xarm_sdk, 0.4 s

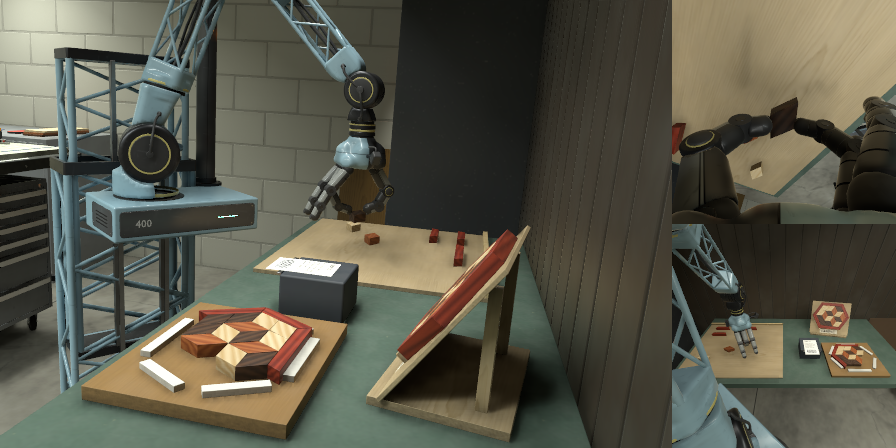R 398 363 105, 0 1 -100, -39 -92 -1, 26, tips 0 -27 158, 30 108 169, 0 23 160, -30 109 169. Base. Camera 1388 -508 361, -76 62 -21, 62 78 6
arm.set_servo_cartesian([397.8, 362.9, 105.4, -179.6, 0.3, -23.1])
arm.set_gripper_position(145)
arm.move_thumb(0.0, -26.8, 158.2)
arm.move_index(30.3, 108.1, 169.3)
arm.move_middle(0.0, 22.5, 160.1)
arm.move_ring(-30.3, 108.6, 169.1)
base.move(0.0, 0.0, 0.0)

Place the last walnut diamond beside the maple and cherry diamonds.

arm.set_servo_cartesian([464.9, 259.3, 110.0, -180.0, -0.1, -29.0])
arm.set_gripper_position(62)
arm.move_thumb(0.0, -25.2, 157.3)
arm.move_index(30.3, 108.3, 169.3)
arm.move_middle(0.0, 19.2, 158.9)
arm.move_ring(-30.3, 108.9, 168.5)
base.move(-0.1, 0.2, 0.0)
